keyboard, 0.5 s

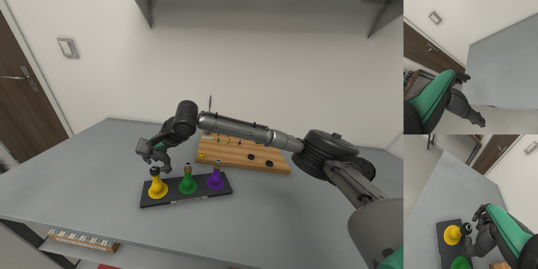R -127 315 310, -1 100 0, -86 -1 50, 26, tips 16 18 107, 16 75 108, 6 44 74, -10 41 64, -22 40 58. L -461 148 206, 0 100 0, 35 0 -94, 96, tips 15 12 123, 21 -106 124, 4 -106 125, -13 -107 122, -28 -104 102. Base. Head -20 23. Camera 435, 3 51 86, 100 -5 0

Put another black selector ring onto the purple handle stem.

R> d76 r9 w55 e5 ring 0 -1 1 little 1 0 2
